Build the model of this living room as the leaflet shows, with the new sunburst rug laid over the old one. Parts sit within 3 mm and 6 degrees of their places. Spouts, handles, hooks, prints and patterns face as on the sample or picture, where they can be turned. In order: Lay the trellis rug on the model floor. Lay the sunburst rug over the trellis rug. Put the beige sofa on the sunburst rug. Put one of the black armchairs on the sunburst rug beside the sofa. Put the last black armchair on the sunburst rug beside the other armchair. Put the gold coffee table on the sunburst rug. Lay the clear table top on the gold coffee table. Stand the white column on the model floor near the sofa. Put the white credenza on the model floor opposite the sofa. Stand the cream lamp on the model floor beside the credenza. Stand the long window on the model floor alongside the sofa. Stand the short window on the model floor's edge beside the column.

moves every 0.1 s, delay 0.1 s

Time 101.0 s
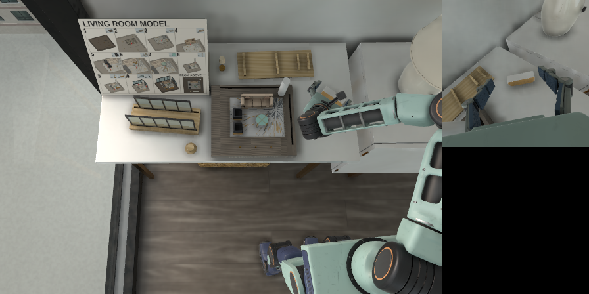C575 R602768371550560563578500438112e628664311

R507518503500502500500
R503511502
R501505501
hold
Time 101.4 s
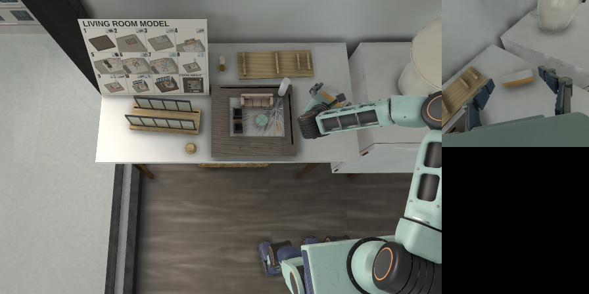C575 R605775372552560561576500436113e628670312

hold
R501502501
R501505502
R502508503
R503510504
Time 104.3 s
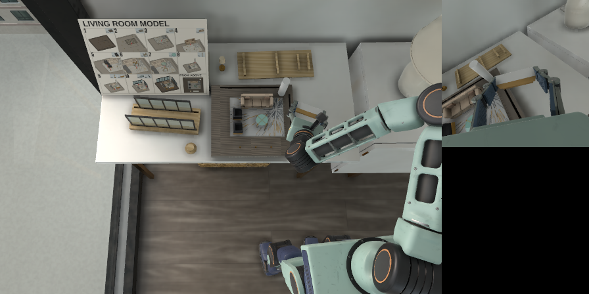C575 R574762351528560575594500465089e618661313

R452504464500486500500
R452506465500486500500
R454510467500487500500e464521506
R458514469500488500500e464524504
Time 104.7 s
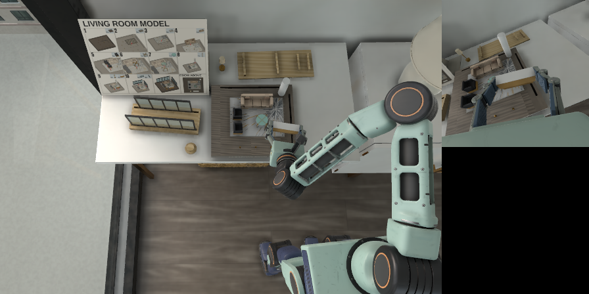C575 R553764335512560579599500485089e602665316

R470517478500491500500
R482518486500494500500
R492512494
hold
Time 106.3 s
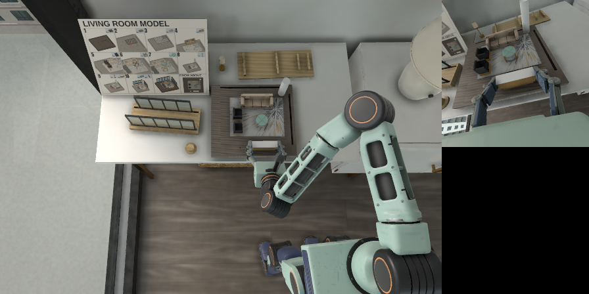C575 R539776325501561580600500499089e588679317

hold
R500500500500500500517
hold
hold
hold
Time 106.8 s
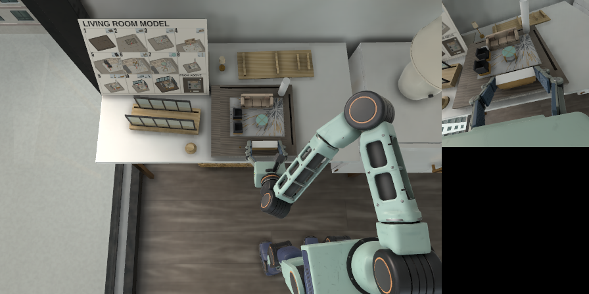C575 R539776325501560580600500499106e588679317

hold
hold
R500497498
R500491495
R500483492
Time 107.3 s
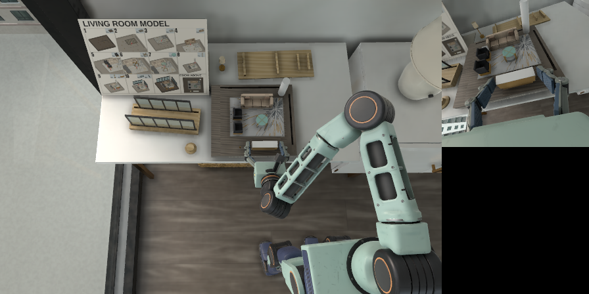C575 R539775324501561580600500499106e588678317

R500477490
R498477494
R495479504501499500500
R490483517501497500484
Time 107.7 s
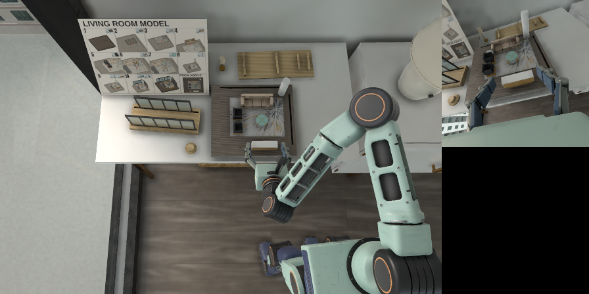C575 R538765322500560580600500500106e589671316

R485486530501496500500
R480488542501496500468
R477490550501495500500
R476492554501494500472
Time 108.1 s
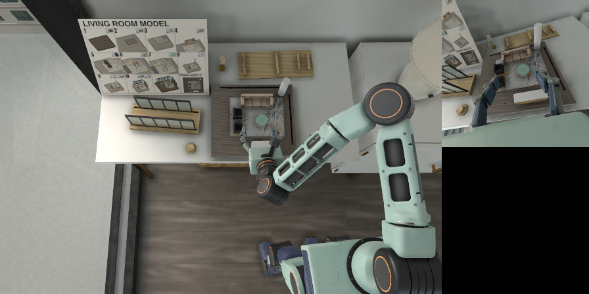C575 R530760339496559580600499506074e593663315

R476493556501494501500
R475496557501494501482
R475498557502494501500
R476500557502494501500
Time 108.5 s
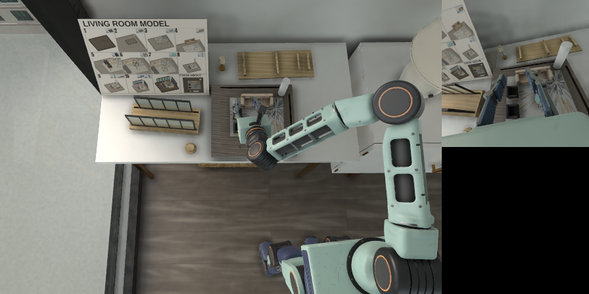C575 R520758364489558581599500514046e595661315

R477501557501494500500
R477503556501494500500
R477506554501495501500
R480510550501495501500
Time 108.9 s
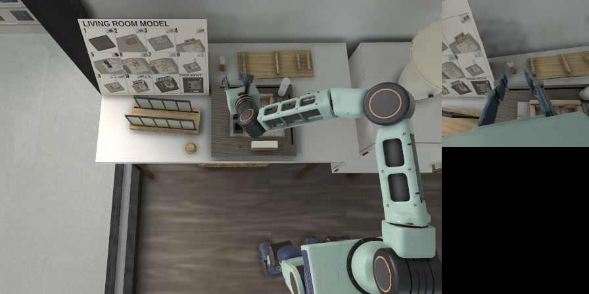C575 R511758386484557581598499520046e592664315

R484512541501496501500
R489512529501497501500
R494511516
R497508507
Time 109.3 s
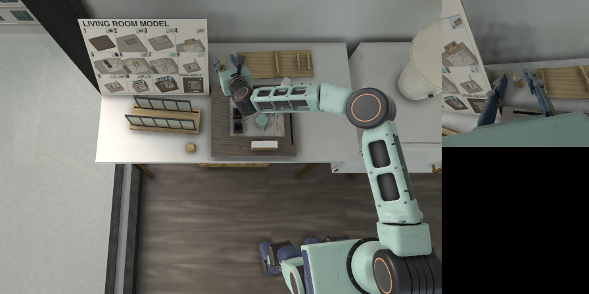C575 R505763402480556580597500525046e586674316

hold
hold
hold
hold
R499506503
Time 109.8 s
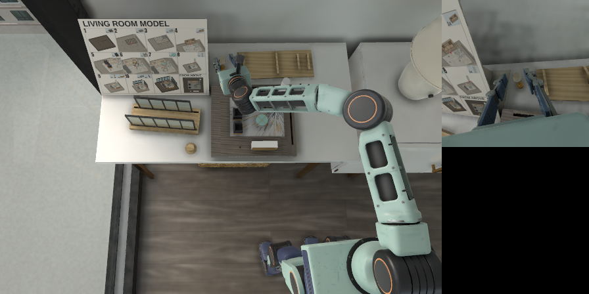C575 R505764403479556580597500525046e585675316

R498512506
R497518508
R497521510
R497520510
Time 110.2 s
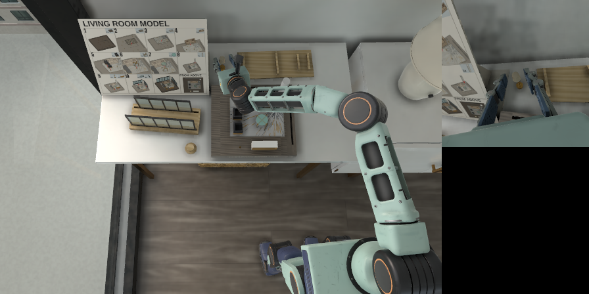C575 R504770406479556580597500525046e582682316

R498516508
R499509504
hold
hold
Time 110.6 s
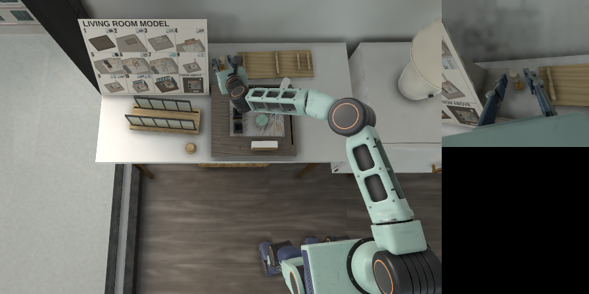C575 R503775408479556580597499525046e580686316

R500500500500500500481
hold
R500500500
hold
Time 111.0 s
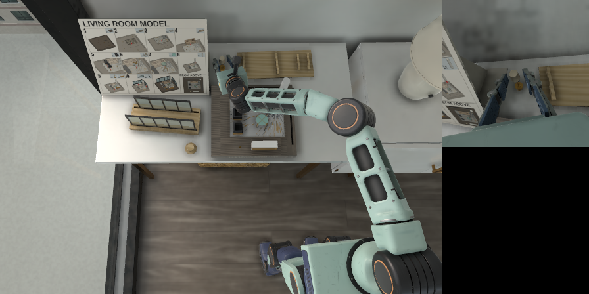C575 R503775408479556581597500525029e580686316

R500500500500500500486
R500500500
hold
hold
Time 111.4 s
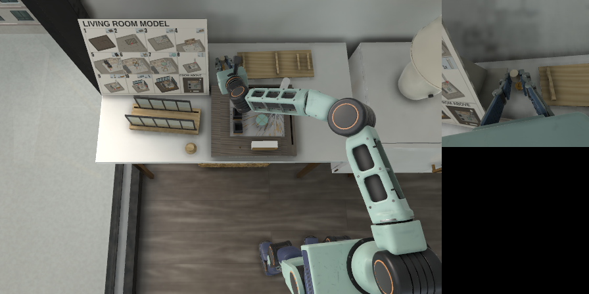C575 R503775408479556581597499525022e580686316

R500498500
R500491500
R500481498
R502474488
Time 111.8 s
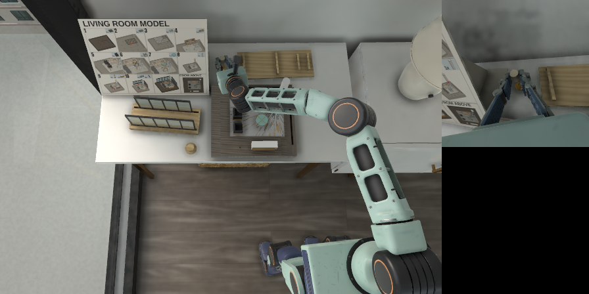C575 R503774408479556581597500525021e580685316

R505470476
R507471464
R508473454
R509477449
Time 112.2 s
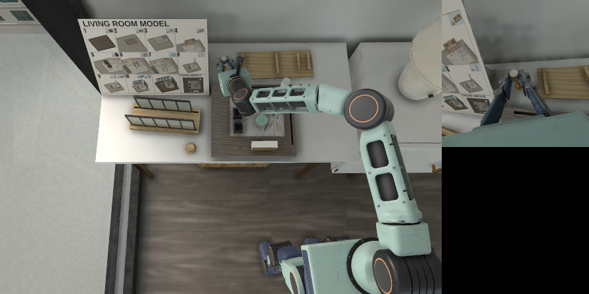C575 R505760396479555581597500525021e589669316

R510480449e515475496
R510483448e513479496
R510485447
R510487446
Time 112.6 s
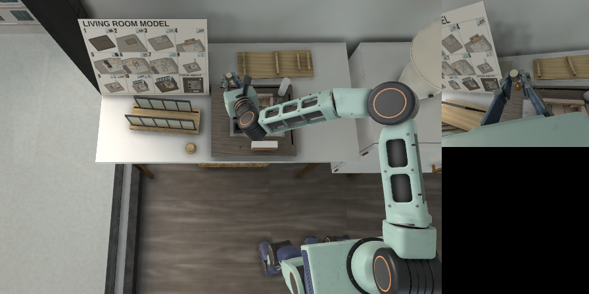C575 R509752373479555580597500525021e594659314

R510490445
R510494445
R510498446
R510503445
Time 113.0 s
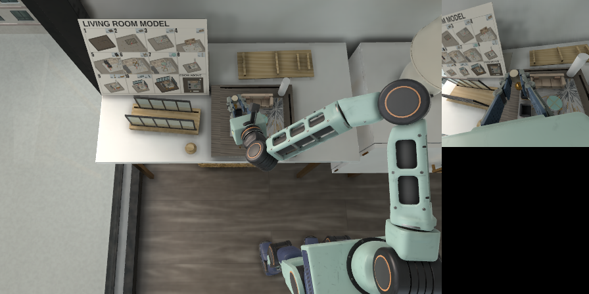C575 R514748350479556580597500525021e594654313

R510510447
R508521453
R506530463
R504531478
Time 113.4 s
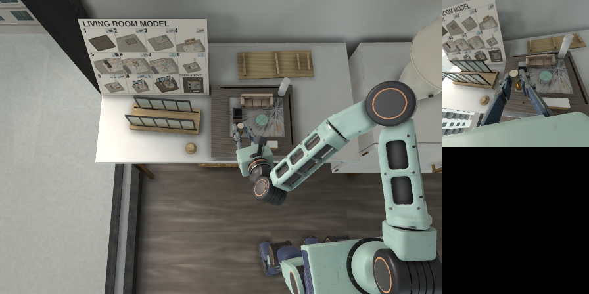C575 R517752330479555580597500525021e588658313

R502525490
R500515497
R500505499
hold
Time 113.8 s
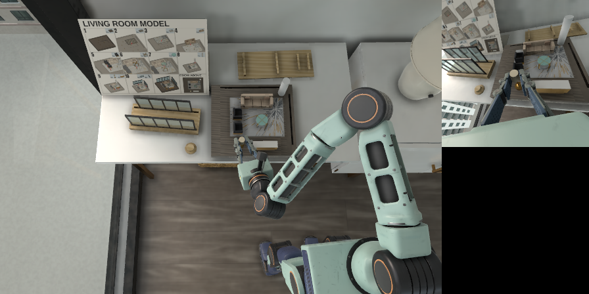C575 R518763324479555581597500525021e581668315

hold
R500504500
R499508500500500499500
R499509500
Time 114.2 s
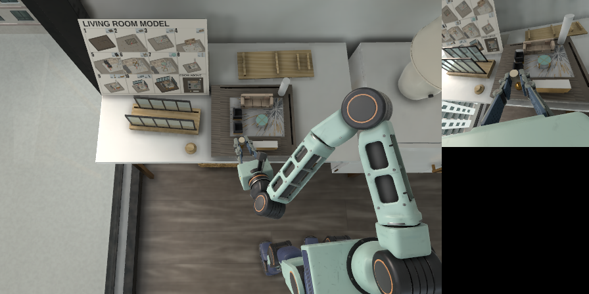C575 R518764324479556580597500525021e581669315

R500506500
R500505500
R500505500499500500500
hold
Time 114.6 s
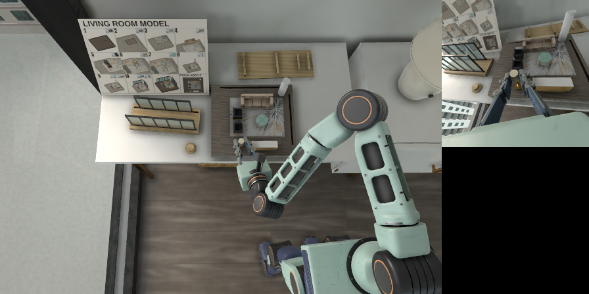C575 R518767324480556581597499525021e580671315

R500501500
hold
hold
R500500500500500500518
hold
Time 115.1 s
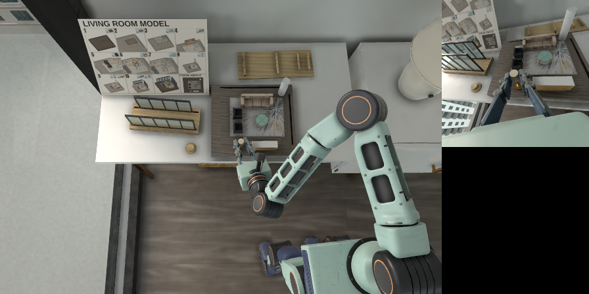C575 R518768324480556580597499525021e580671315

hold
hold
hold
hold
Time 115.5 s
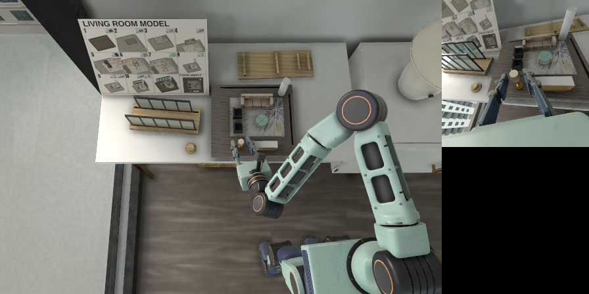C575 R518768324480556580597499525040e580671315

R500498499
R501495497
R502491495
R502487493
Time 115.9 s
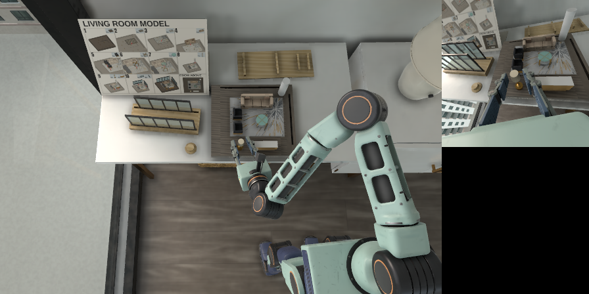C575 R518766323480556580597499525040e580670315

R502485493
R502483492
R502484492
R501486493501499500500
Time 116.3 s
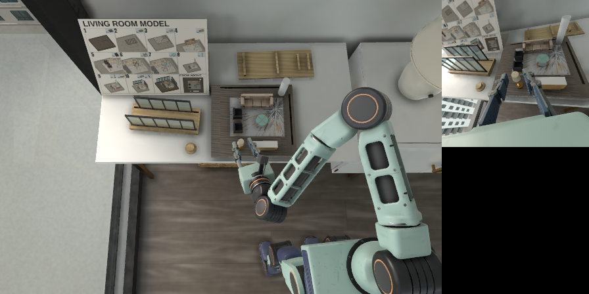C575 R519759320480557580597499525040e581665314

R498487496501498500500
R495489498500497500500
R492490500500495500500
R489492503500493500500
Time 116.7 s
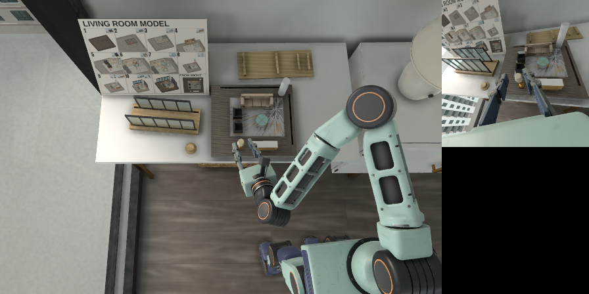C575 R518754318477556579596499529040e583661313

R485493505500491500497
R483493506501489500500
R481494507501488501496
R480494509500488501500
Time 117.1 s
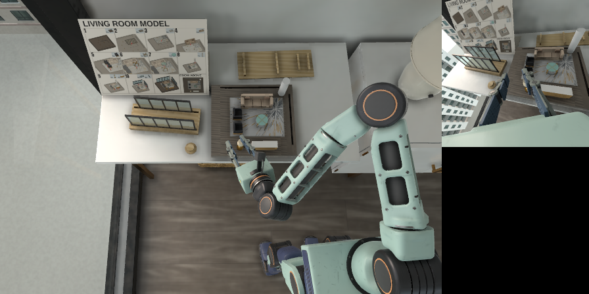C575 R512751320468556576592499540037e585657313

R478495510500487500500
R477496510500486500500
R475497510500486501496
R475497511500485501500
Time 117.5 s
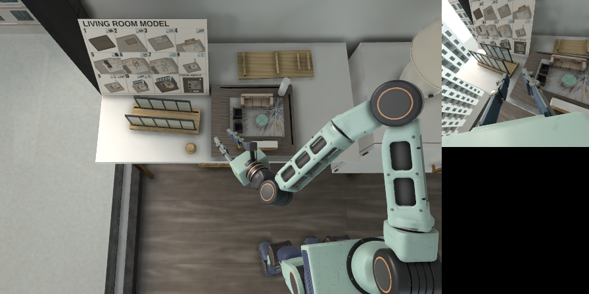C575 R503749324453555569582499557035e590652312

R475497512501485501500
R475497512501485501500
R474498512500485501497
R474499513500485501500
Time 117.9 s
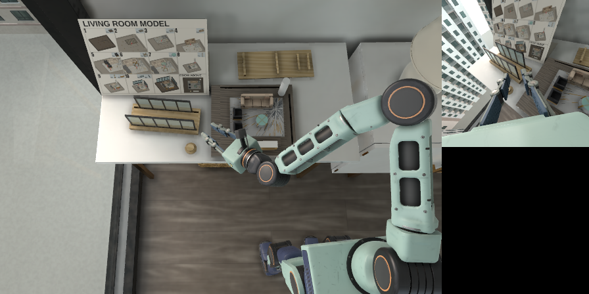C575 R490748330437554556566499575030e596650311

R474500513500485501500
R473501513500485501500
R473501512500485501500
R473501512500486501500
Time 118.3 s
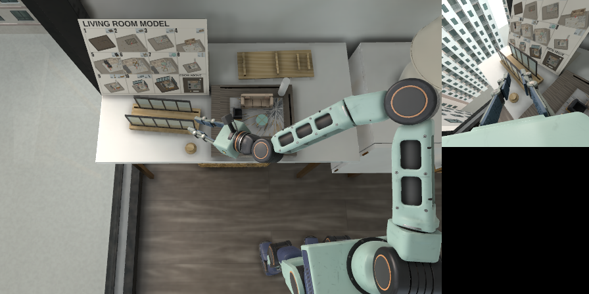C575 R479748336426554541548499588028e597654313

R474502512500486501500
R475503511500487501500
R476504511499488501500
R477504510500489501500
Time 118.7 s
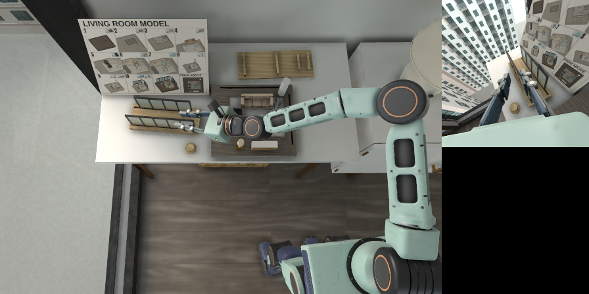C575 R468749341419553525529499596028e595662315

R479505510500490501500
R481506509500491501500
R483507508500493501500
R486508506500494501500
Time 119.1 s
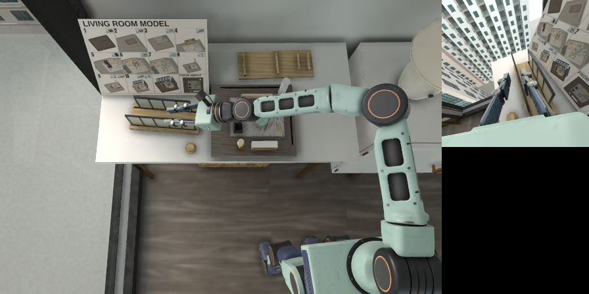C575 R459752345416553513515500599028e591672317

R490508503
R494506502500499500500
R497504500
hold
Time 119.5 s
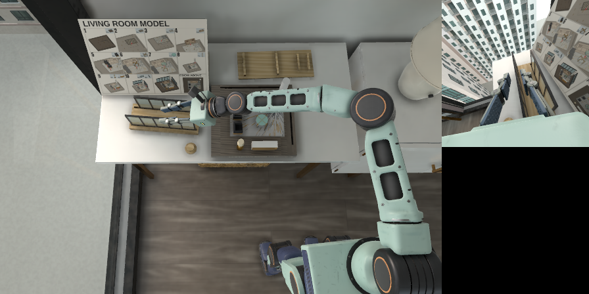C575 R455754347415552509510500599028e588676317

hold
hold
R498502501
R496504501
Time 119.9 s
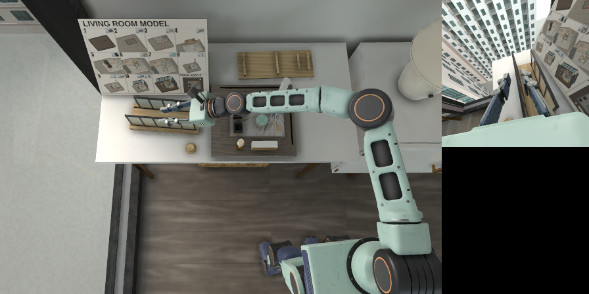C575 R455755347415552509510500599028e588676317

R495508500501499500500
R495510500
R494512501
R493512502
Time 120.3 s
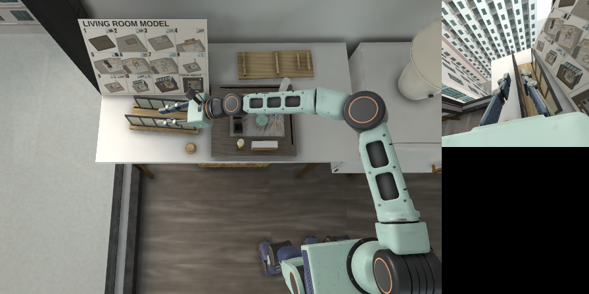C575 R452759347415552508509499600028e585681317

R492513501
R493512501
R496508500
hold
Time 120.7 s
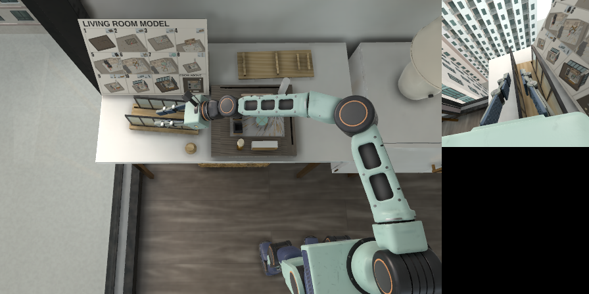C575 R450764347415552508509499600028e582686316

hold
R500500500500500501481
hold
hold
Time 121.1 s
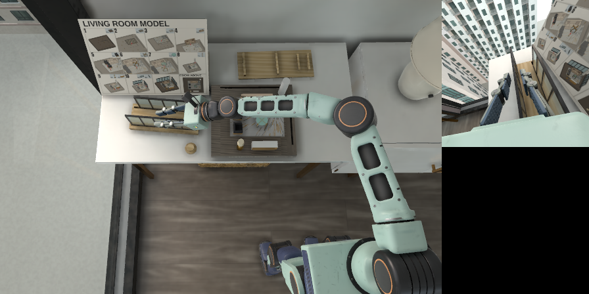C575 R450764347415552508509499600025e582686316

R500499500
R500500500500500500491
hold
R500500500
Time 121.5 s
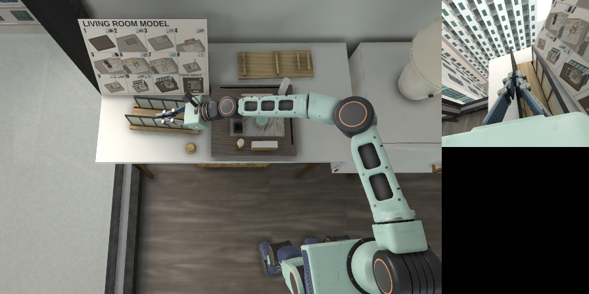C575 R450764347415552508509499600006e583686316

hold
R500499500
R500493500
R500487500
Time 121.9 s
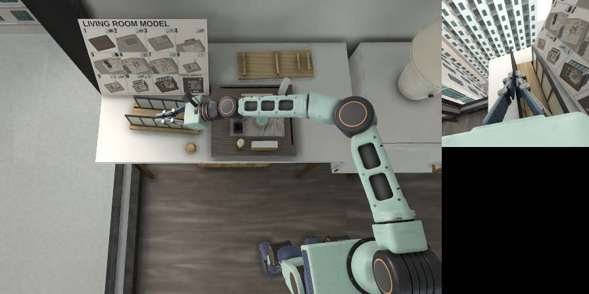C575 R449763347415552508509499600005e583686316

R500483500
R500484499
R500490500
hold
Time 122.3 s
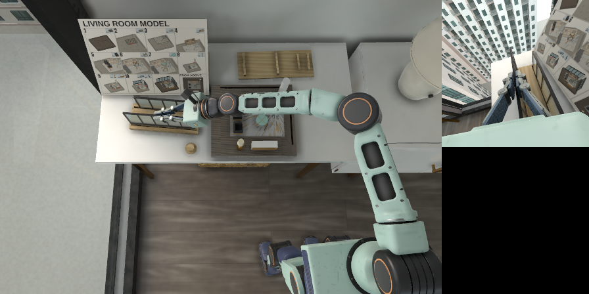C575 R449757347415552508509499600005e583681316

hold
R499489503
R498476508
R499463515
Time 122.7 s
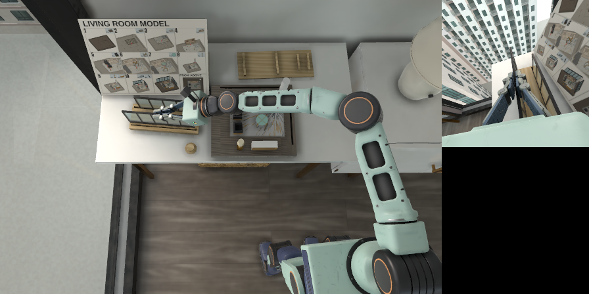C575 R449754348415551508509499600005e583679316

R501454520499500499500e499470496
R507450525
R514451529499499499500
R523456532498499500500
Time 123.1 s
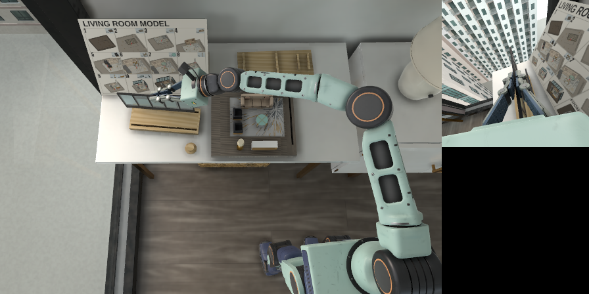C575 R451734357415553508509500600005e583667315

R530462534498499500500
R537469535497499499500
R542476534497499499500
R546484533497499499500
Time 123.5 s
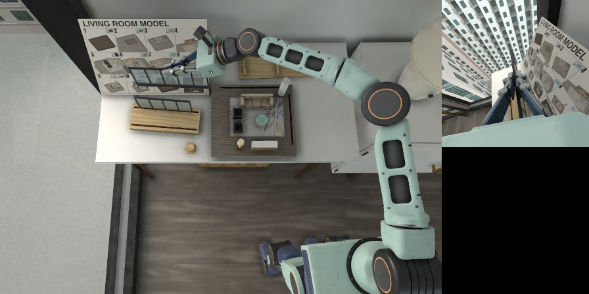C575 R468718374416555504507505600005e590660314

R549491531497498499500e517509504
R551499529497498499500e518513504
R553506527497499499500e517514504
R553512523497499499500e515515504
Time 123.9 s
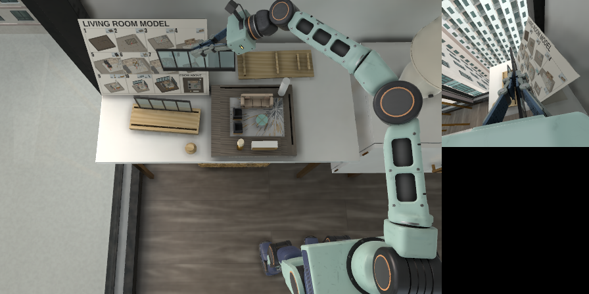C575 R490717386417556499505509599005e598664316

R553517520496499498500e512519504
R551523516497499498500
R550530512497499498500
R547537506498499499500
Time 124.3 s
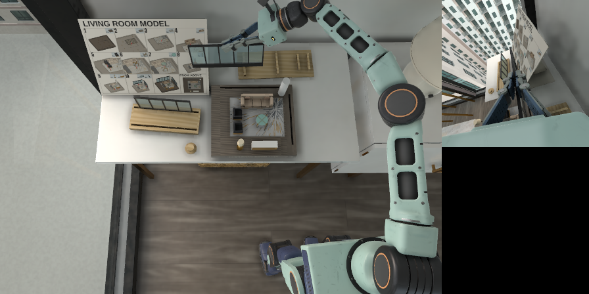C575 R513727393419558495504514599005e604672317

R541541501498499499500
R534544495498499499500
R527544490
R518537488
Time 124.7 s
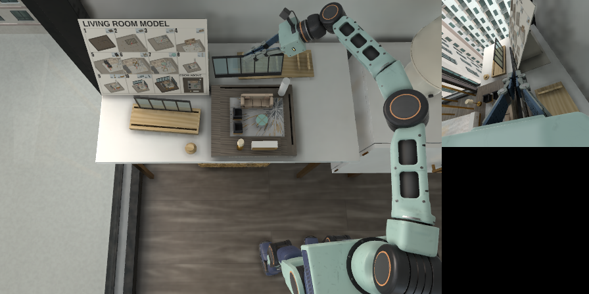C575 R527743392419558492502517599005e610679317

R511526490
R504513495
R501504498
R500500500
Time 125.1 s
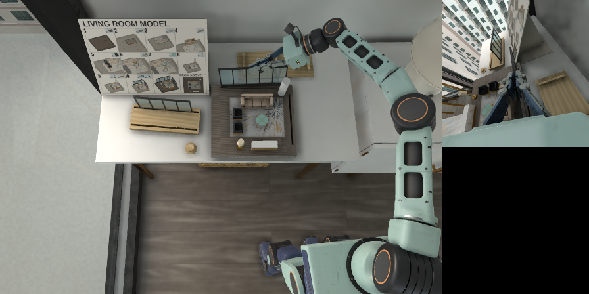C575 R531753389419558492502517599005e616683316

hold
R500500500
R500504500
R501509501499500500500
R500509501
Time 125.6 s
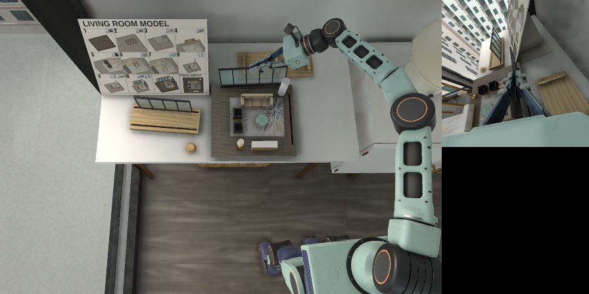C575 R531754389420559492502517599005e615685316

R500507500
R500503501
R500502503
R500501504501500499500
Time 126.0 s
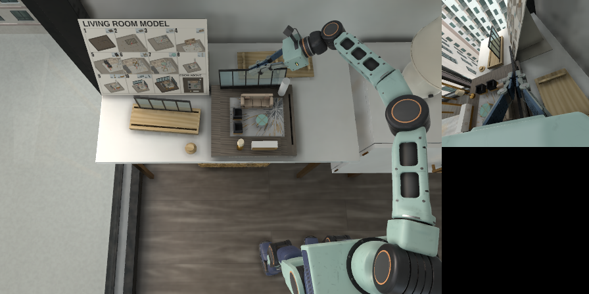C575 R531757389419558492502517598005e614687316

R500501503502500499500
R500500499505500499500e511498498
R499500494508499500500
R500499490509499501500
